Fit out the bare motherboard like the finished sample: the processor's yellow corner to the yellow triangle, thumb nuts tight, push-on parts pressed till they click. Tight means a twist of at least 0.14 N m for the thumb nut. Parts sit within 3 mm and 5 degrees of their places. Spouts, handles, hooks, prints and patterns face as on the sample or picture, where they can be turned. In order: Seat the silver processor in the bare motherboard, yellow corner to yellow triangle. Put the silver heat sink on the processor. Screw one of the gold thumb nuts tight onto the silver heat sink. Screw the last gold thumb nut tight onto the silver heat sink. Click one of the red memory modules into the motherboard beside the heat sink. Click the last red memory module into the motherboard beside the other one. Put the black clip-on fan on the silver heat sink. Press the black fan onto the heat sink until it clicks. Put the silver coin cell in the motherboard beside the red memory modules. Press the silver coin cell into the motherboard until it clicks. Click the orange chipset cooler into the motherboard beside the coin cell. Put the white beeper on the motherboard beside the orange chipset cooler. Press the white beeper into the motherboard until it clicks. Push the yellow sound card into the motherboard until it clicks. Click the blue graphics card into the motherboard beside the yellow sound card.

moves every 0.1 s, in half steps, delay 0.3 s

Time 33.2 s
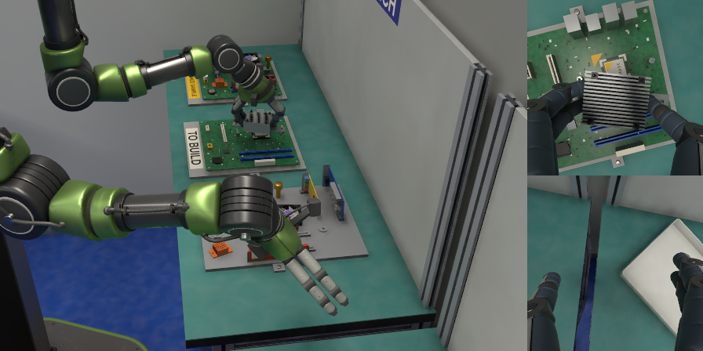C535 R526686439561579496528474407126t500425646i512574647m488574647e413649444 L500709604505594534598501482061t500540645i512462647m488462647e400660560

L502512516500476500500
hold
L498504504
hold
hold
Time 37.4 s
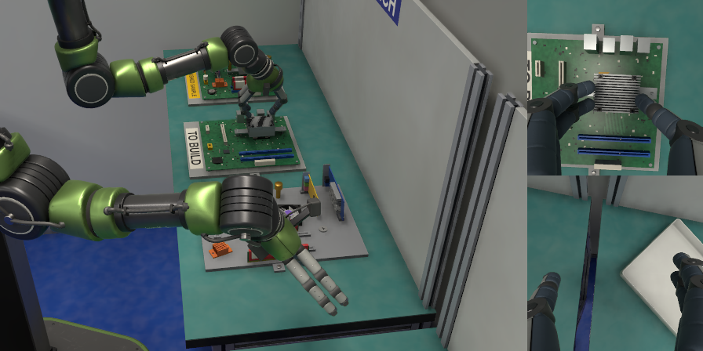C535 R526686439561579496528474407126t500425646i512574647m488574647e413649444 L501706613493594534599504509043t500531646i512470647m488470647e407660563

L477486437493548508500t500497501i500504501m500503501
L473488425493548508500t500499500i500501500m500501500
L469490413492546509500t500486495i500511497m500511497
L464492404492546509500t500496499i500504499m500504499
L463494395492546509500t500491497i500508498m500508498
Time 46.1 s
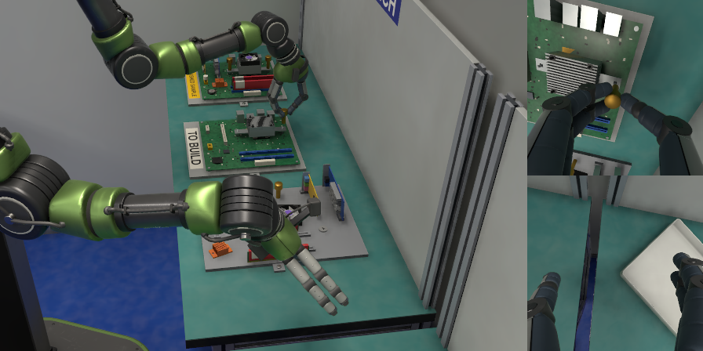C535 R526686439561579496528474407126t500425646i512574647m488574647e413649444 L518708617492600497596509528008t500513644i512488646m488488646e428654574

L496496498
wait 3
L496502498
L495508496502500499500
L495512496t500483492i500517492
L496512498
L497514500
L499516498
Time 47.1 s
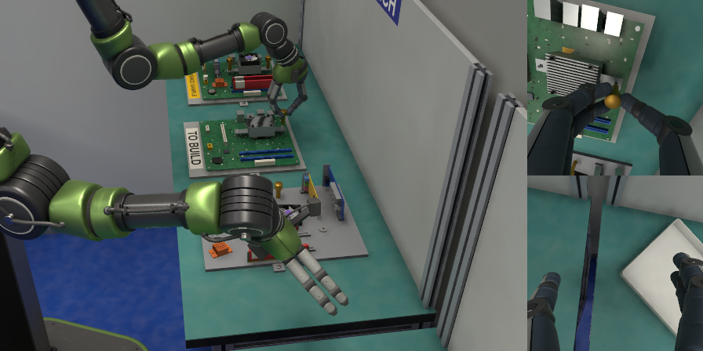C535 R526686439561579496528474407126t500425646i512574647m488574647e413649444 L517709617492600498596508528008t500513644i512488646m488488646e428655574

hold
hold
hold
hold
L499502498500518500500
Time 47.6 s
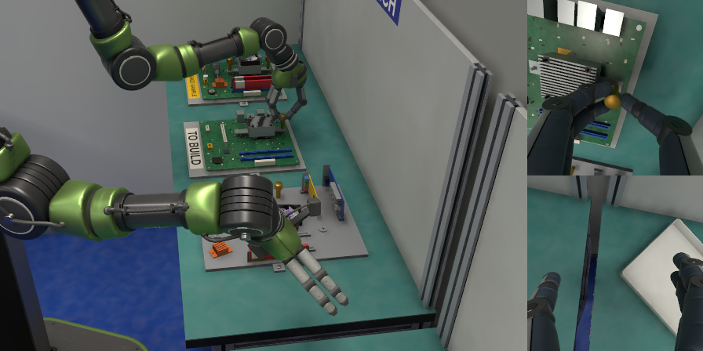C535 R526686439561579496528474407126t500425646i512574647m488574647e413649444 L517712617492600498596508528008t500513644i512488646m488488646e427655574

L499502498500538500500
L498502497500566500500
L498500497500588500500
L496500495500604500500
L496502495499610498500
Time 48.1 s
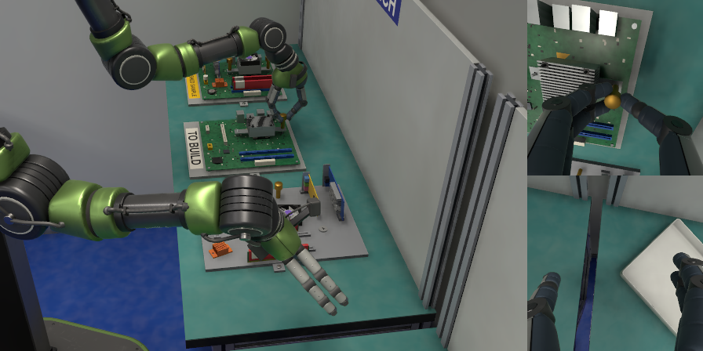C535 R526686439561579496528474407126t500425646i512574647m488574647e413649444 L517712617492600499598508517008t500513644i512488646m488488646e427655574

L496500495499614498500
L496500495499614498500
L496500495499616498500
L495500496497616500500
L495500496497614500500
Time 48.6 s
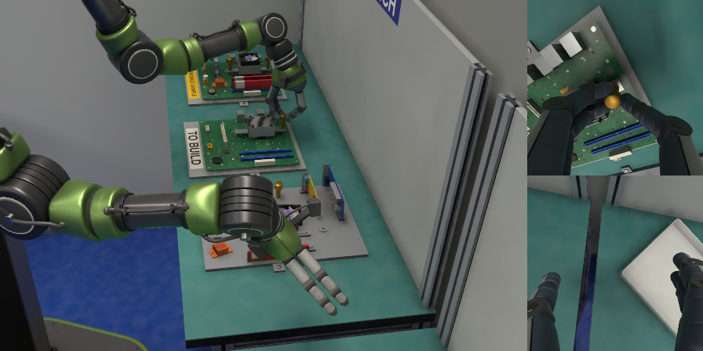C535 R526686439561579496528474407126t500425646i512574647m488574647e413649444 L517712616492600505590509456007t500513644i512488646m488489646e430653578

L496500498497612500500
L496500498498596501500
L496500498498578501500
L496500498500550500500
hold
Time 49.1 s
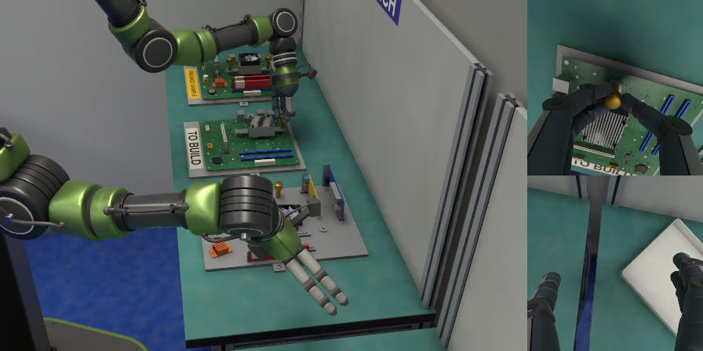C535 R526686439561579496528474407126t500425646i512574647m488574647e413649444 L517712616499600508526508404007t500513644i512489646m488489646e438648583

hold
L499500498
hold
hold
Lt500488495i500513494m500512495
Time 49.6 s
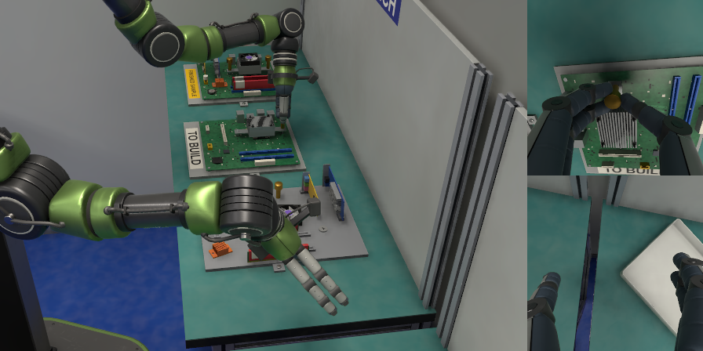C535 R526686439561579496528474407126t500425646i512574647m488574647e413649444 L516712616501600508498508400007t500513644i512488646m488489646e442646585

Lt500496499i500505499m500504499
Lt500501500i500499500m500499500
Lt500502500i500498500m500498500
Lt500503500i500497500m500497500
L498500501t500504500i500496500m500496500
L495490514506500501500t500506501i500493500m500493500
L492482526511500502500t500504501m500492501
L477480533511494502500i500497500m500495501
L463486531508488501500m500499500
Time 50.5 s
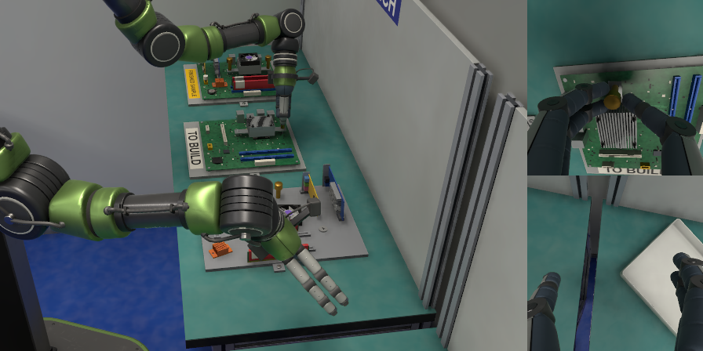C535 R526686439561579496528474407126t500425646i512574647m488574647e413649444 L516712616501600508498508400016t500518644i512484647m488485646e442646585

L465492530504484499500
L479494526502482499500t500492498
L507496520500482500500t500492498
L532498509500480500500t500493498
L549498498500480500500
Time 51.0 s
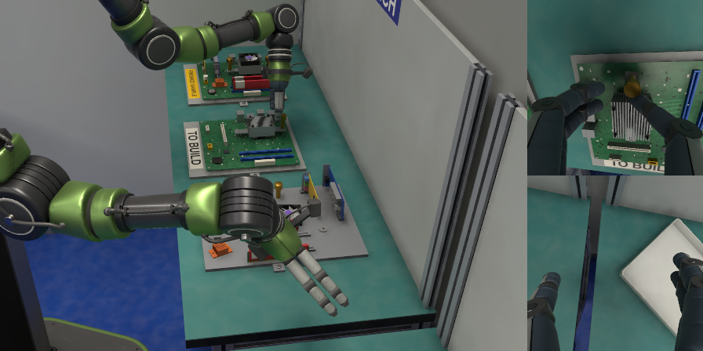C535 R526686439561579496528474407126t500425646i512574647m488574647e413649444 L512710622500599514503514401029t500526646i512480646m488479646e439648585

L557496486502480499500t500499500
L541502478500480500500t500505502
L517502472500480500500t500508503
L485498477500482500500t500509503
L458496482502482499500
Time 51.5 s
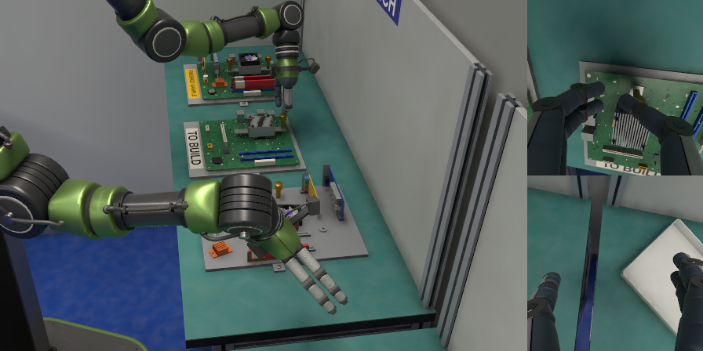C535 R526686440561579496528474408126t500425646i512574647m488574647e413649444 L518709623498599513516514402016t500513643i512480646m488480646e443645587

L441498492502482499500t500502500
L436500501500480500500
L446502511500480500500t500495499
L469502519500480500500t500492499
L501500522500482500500t500492498
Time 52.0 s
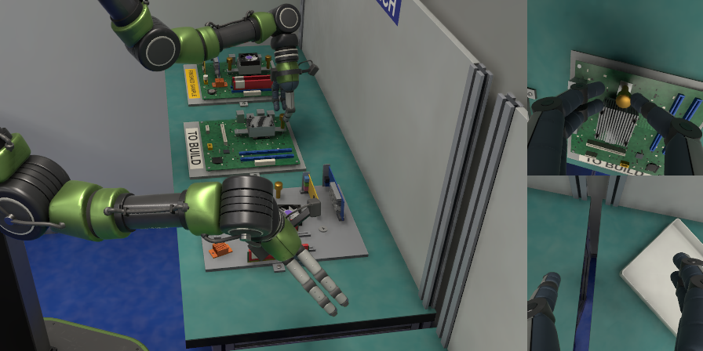C535 R526686439561579496528474407126t500425646i512574647m488574647e413649443 L515709619496599513529514405030t500527646i512480646m488480646e439648584

L529498518500482500500t500496499
L547498512500482500500
L558496506502480499500t500502501
L547502492500480500500t500507502
L524502482500480500500t500510503
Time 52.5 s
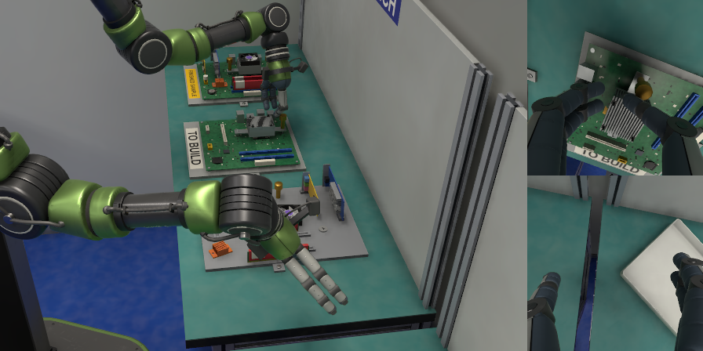C535 R525686440561579497528474408126t500425646i512574647m488574647e413649444 L511710623494599512541514410018t500515643i512480646m488480646e435650584

L492500473500480500500t500510503
L464496472502482499500t500504501
L446496476502482499500t500501500
L438498482500482500500t500498499
L445500494498482501500t500494499
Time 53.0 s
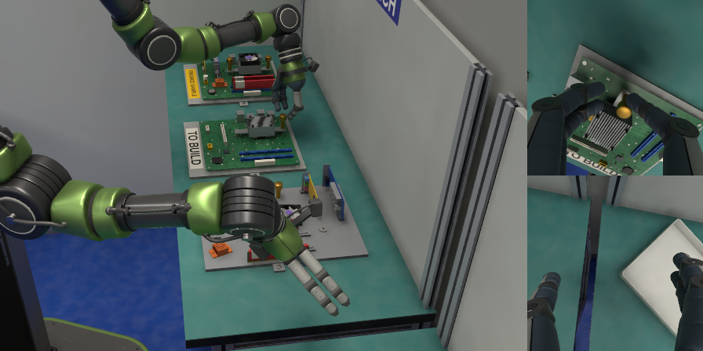C535 R526686439561579496528474407126t500425646i512574647m488574647e413649444 L518710621492599511553514416026t500523646i512480646m488480646e439648584

L464500510498482501500t500491498
L496500521500480500500t500492498
L522498526500480500500t500496499
L541498524501480502500t500500501
L554496524502480499500t500504502
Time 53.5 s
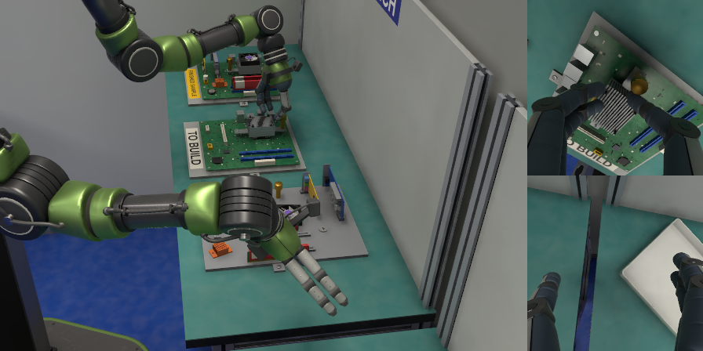C535 R525686439561579496528474407126t500425646i512574647m488574647e413649444 L509710619491599510563513423025t500522645i512480646m488480646e430653580

L546502508502482499500t500509503
L528504491500482500500t500511503
L499500473500482500500t500511503
L475496464502480499500t500505501
L455496461502480499500t500499500
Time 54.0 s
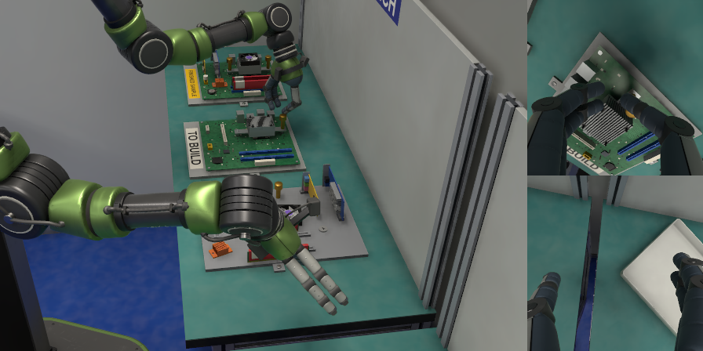C535 R526686440561579496528474408126t500425646i512574647m488574647e413649444 L516710623490599509572514432021t500517645i512480646m488480646e436650583

L448498464500482500500t500497499
L451500479500482500500t500493498
L464500500500482500500t500491498
L490498520500482500500t500492498
L511498532500482500500t500495499
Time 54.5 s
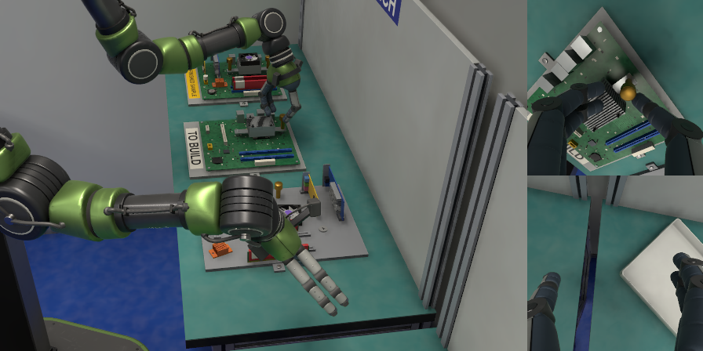C535 R526686439561579496528474407126t500425646i512574647m488574647e413649444 L511710616489599508581514442031t500528647i512480646m488480646e430653578

L531498537500482500500
L545496539502480499500
L545500523500480500500t500507502
L533502500500480500500t500510503
L511498474500480500500t500510503
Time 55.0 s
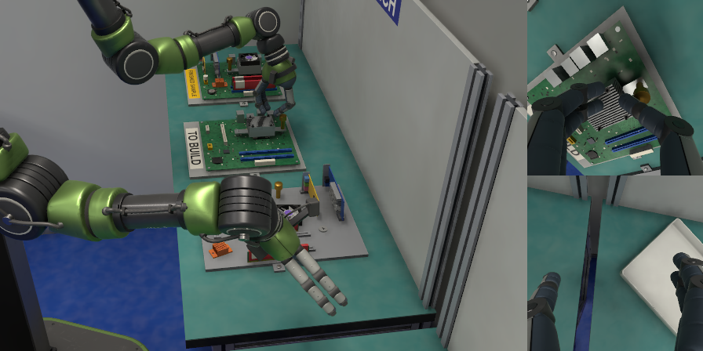C535 R525686439561579497528474407126t500425646i512574647m488574647e413649444 L510710620488599506587514453015t500512642i512480646m488480646e428654578

L487494457502480499500t500507502
L467494450502482499500t500502500
L454496452500482500500
L453500471498482501500t500495499
L460500493498482501500t500492499
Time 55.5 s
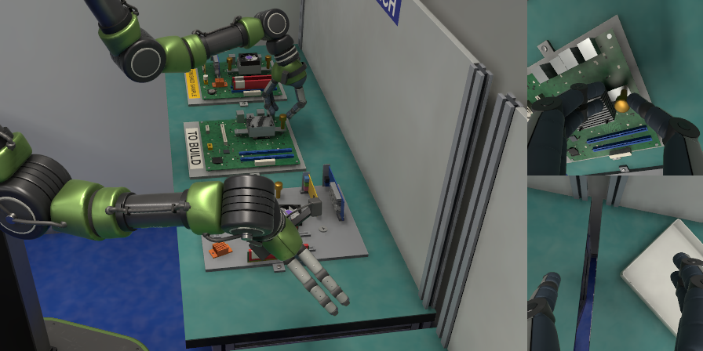C535 R526686440561579496528474408126t500425646i512574647m488574647e413649444 L515710620487599505592514464026t500523646i512480646m488480646e431652579

L480498520500482500500t500493499
L501498537500480500500t500497499
L522498546501480502500t500500499
L535498546503480500500t500504501
L541502527500482500500
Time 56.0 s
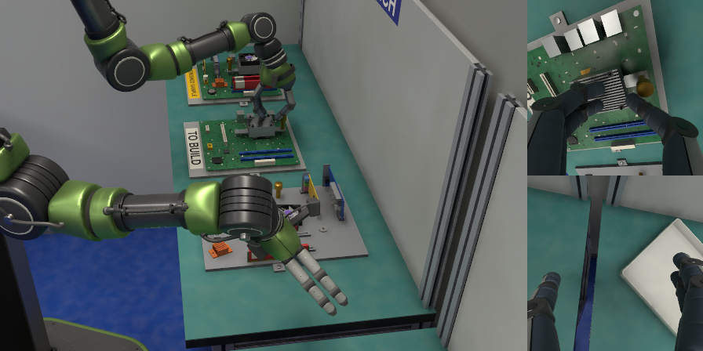C535 R525686439561579496528474407126t500425646i512574647m488574647e413649444 L508710615487599502596514477023t500520645i512480646m488480646e424656574

L536502505502482499500t500510503
L521500474500482500500t500510503
L500498454502480499500t500504501
L480496445500480500500t500499500
L469496446500482500500
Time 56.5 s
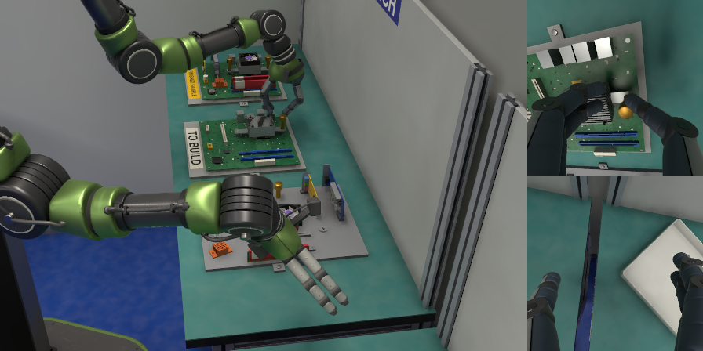C535 R526686440561579496528474408126t500425646i512574647m488574647e413649444 L514710621486599501598514490025t500522645i512480646m488480646e430653578

L462498461500482500500t500495499
L462498484500482500500t500492498
L475498514500480500500t500493498
L491498537500480500500t500497499
L508498550500482500500t500501500
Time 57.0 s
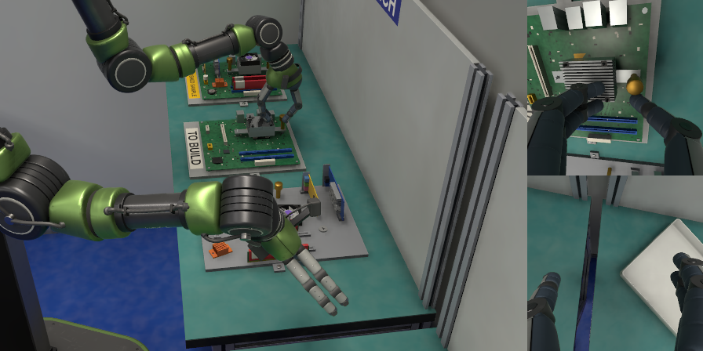C535 R526686439561579496528474407126t500425646i512574647m488574647e413649444 L511710612486599500599514503028t500524646i512480646m488480646e425656573

L518500554500482500500
L528500539500480500500t500508503
L535502519502480499500t500511504
L540506492502480493500t500511503
L536512475504482489500t500505501
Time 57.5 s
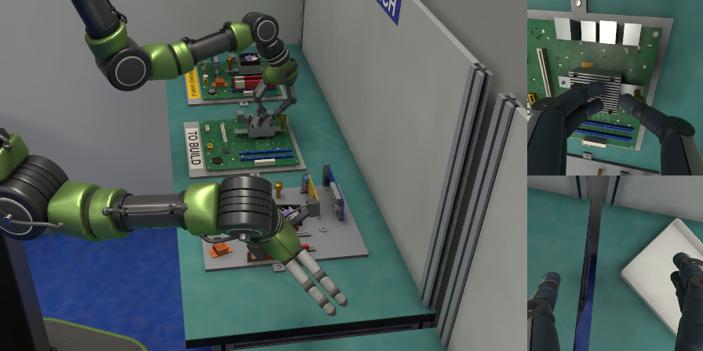C535 R525686439561579497528474407126t500425646i512574647m488574647e413649444 L510710619486599497598514516017t500514643i512480646m488480646e425655574

L526510475t500499499
L512504483502494493500t500497499
hold
hold
hold
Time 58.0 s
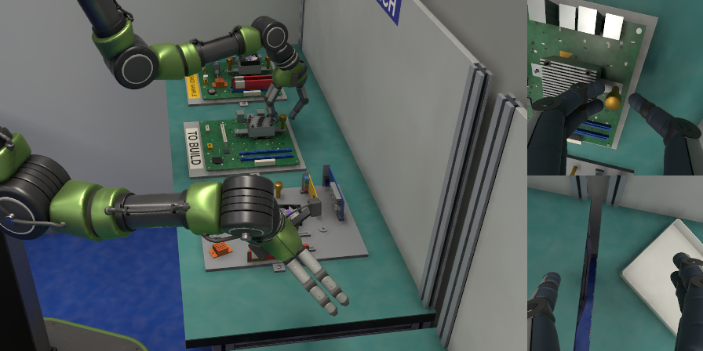C535 R526686439561579496528474407126t500425646i512574647m488574647e413649444 L517712617490600497596510527027t500524646i512480646m488480646e428654575

hold
Lt500496500i500504500m500503500
Lt500495500i500505500m500504500
Lm500504500
Lt500495500i500505500m500504500
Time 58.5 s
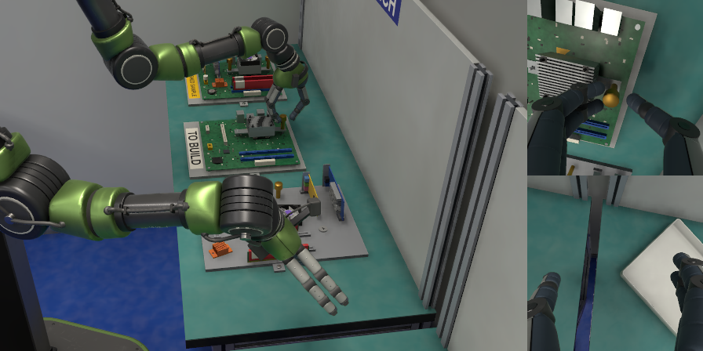C535 R526686439561579496528474407126t500425646i512574647m488574647e413649444 L518712617491600497596509528025t500522645i512480646m488480646e428654574

Lt500495500i500501500m500504500
L497500500500502500500t500495500i500499500m500504500
L499500498500518500500t500495500i500499500m500499500
L499498498500536500500t500496498i500505498m500504498
L498498497500564500500t500485493i500515495m500513495
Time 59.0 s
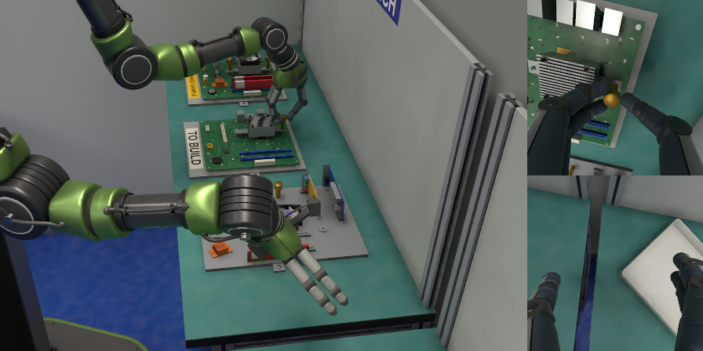C535 R526686439561579496528474407126t500425646i512574647m488574647e413649444 L517712617491600497596509528014t500515645i512484647m488484646e428654574

L496498495500588500500t500476486i500522491m500521491
L496498495499604498500t500480489i500516493m500517493
L496496495499610498500t500479488i500516493
L495496494499612498500t500477487i500518492m500518492
L495496494499614498500t500474485i500520491m500520491
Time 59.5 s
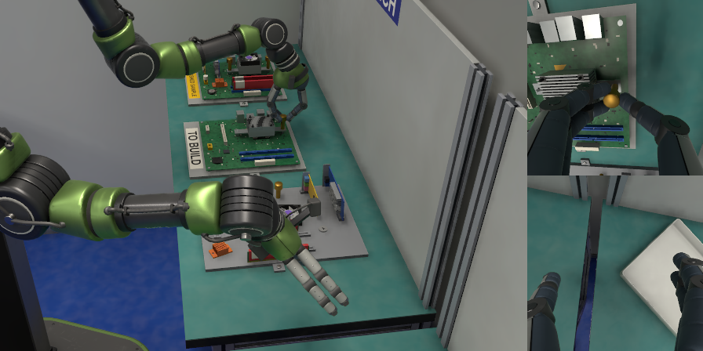C535 R526686439561579496528474407126t500425646i512574647m488574647e413649444 L517712617490600501599510492007t500512644i512487646m488487646e429654576

L494496495499614498500t500473484i500522490m500521490
L495496496499614498500
L493496498499614498500
L493496498497612500500
L493496498498596501500
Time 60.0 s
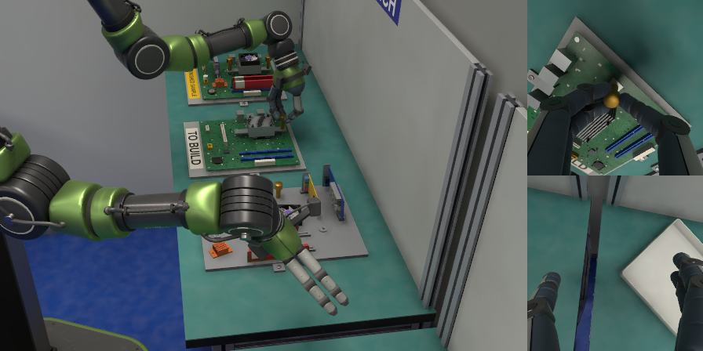C535 R526686439561579496528474407126t500425646i512574647m488574647e413649444 L517712616494600507566509425007t500511644i512487646m488488645e434651580

L494496499498578501500
L496496498498550501500
L497498500500492500500
hold
hold
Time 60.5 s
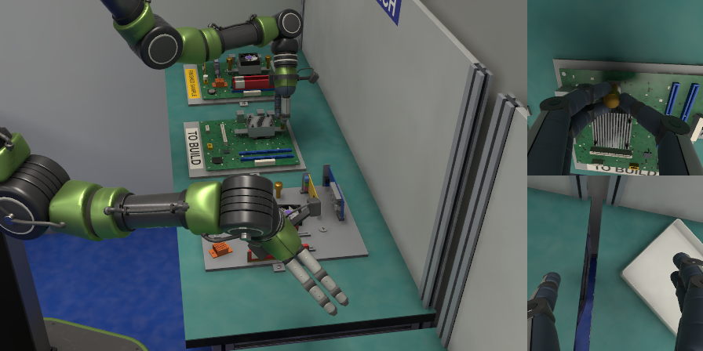C535 R526686439561579496528474407126t500425646i512574647m488574647e413649444 L516712616500600509506509401007t500511644i512487646m488488645e441647584

hold
hold
Lt500479489i500517493m500516493
Lt500493497i500506498m500506498
Lt500501500i500499500m500499500
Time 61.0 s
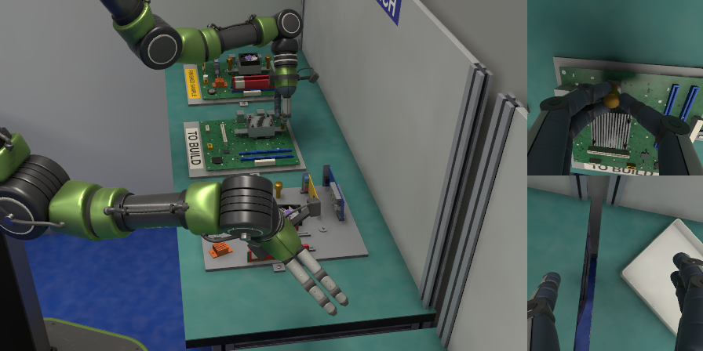C535 R526686439561579496528474407126t500425646i512574647m488574647e413649444 L516712616499600509513509401007t500511644i512487646m488488645e440647584

Lt500502500i500498500m500498500
Lt500502500i500497500m500497500
L498496497t500503500i500496500m500496500
L499482496500498500500t500506500i500494500m500494500
L499466488500494500500t500506501m500493501
L496458462500488500500i500498500m500496501
L494460429500484500500
L494468394500484500500
L493478369500484500500
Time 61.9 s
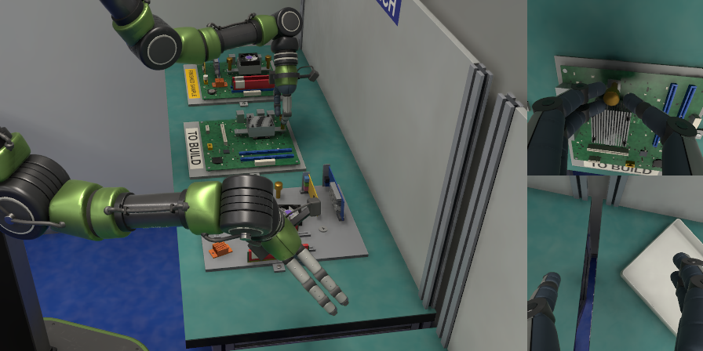C535 R526686440561579496528474408126t500425646i512574647m488574647e413649444 L516710615499600509514509401021t500519645i512480646m488481646e440647584

L494486356499486498500
L493492352499486498500
L491496350499488498500
L491498350500488500500
L491502350500486500500
